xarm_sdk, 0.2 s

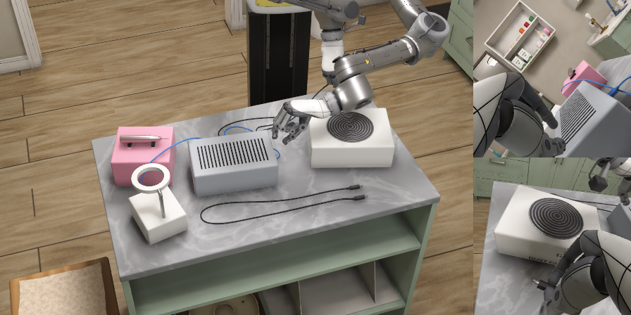R 461 123 102, -11 31 -95, 92 -33 -21, 0, tips 18 40 122, 19 60 123, 7 48 67, -11 46 60. L 701 -99 132, 24 -53 -81, 9 85 -52, 6, tips 16 -34 134, 17 -66 135, 7 -47 80, -11 -43 71. Base. Camera 2025 -300 1338, -72 4 -69, 8 100 -3
right.set_servo_cartesian([460.8, 122.8, 102.3, -167.5, -14.2, 67.1])
right.set_gripper_position(0)
right.move_thumb(18.0, 40.2, 122.0)
right.move_index(19.1, 60.2, 123.4)
right.move_middle(7.2, 48.3, 67.3)
right.move_ring(-10.7, 46.4, 59.8)
left.set_servo_cartesian([701.4, -99.3, 132.4, -147.2, 14.3, -176.9])
left.set_gripper_position(52)
left.move_thumb(15.8, -34.2, 134.3)
left.move_index(16.8, -66.4, 135.4)
left.move_middle(6.7, -47.0, 80.4)
left.move_ring(-10.8, -43.5, 71.4)
base.move(0.0, 0.0, 0.0)

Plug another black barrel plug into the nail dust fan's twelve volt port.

right.set_servo_cartesian([465.2, 119.5, 102.6, -164.4, -13.7, 57.3])
right.move_thumb(21.0, 62.3, 111.7)
right.move_index(24.1, 39.5, 111.1)
right.move_ring(-10.7, 46.0, 59.4)
left.set_servo_cartesian([701.6, -99.4, 132.2, -147.3, 14.3, -176.9])
left.move_thumb(15.9, -34.3, 134.3)
left.move_index(16.6, -66.8, 135.5)
left.move_middle(6.7, -46.9, 80.4)
left.move_ring(-10.8, -43.5, 71.7)
base.move(0.1, -0.1, 0.0)
